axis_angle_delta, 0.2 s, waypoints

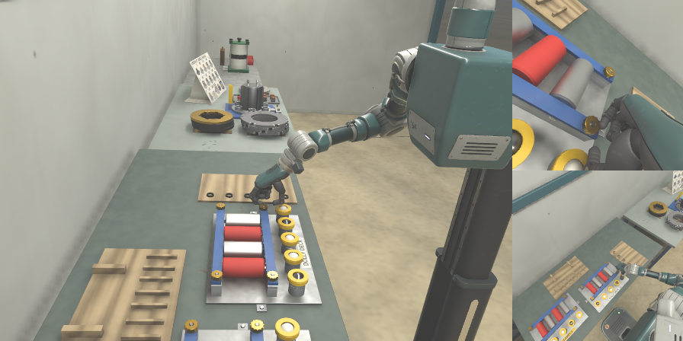R 388 -298 52, -8 0 -100, 100 -6 -8, 16, tips 17 26 106, 17 69 109, 6 44 74, -10 40 66, -21 39 59. Base. Camera 494 816 693, -5 -91 -42, -100 3 5

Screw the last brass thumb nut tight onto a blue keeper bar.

position: 2.6 -0.3 -0.3; rotation: 0.44 0.79 0.43 0.2; gripper: 1.2; thumb: 0.0 0.0 0.0; index: 0.1 -0.8 -0.3; middle: 0.0 0.0 0.0; little: 0.1 0.0 -0.1
base: 0.0 0.0 -0.1
